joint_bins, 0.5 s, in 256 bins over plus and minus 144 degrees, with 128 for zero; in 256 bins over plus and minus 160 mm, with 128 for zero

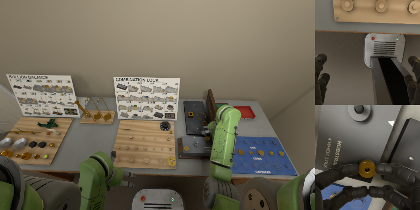R joints 16 -16 42 86 123 144 88, 422 -297 71, 0 0 -100, 95 32 0, 20, tips 18 -18 131, 18 18 131, -18 8 127, -18 -7 127. L joints -6 -48 17 147 112 158 -153, 188 187 121, 0 0 -100, 0 -100 0, 126, tips 18 74 147, 18 -74 147, -18 -74 147, -18 74 147. Torso joints 787. Base. Camera 106 2 797, 61 1 -79, 2 -100 0

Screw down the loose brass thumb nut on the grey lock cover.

128 131 118 138 122 134 180 10 128 125 129 127 133 130 128 132 130 128 124 130 128 128 128 128 128 128 128 255 128 128 128 128 128 128 128 128 128 128 128 128 128 128 128 128
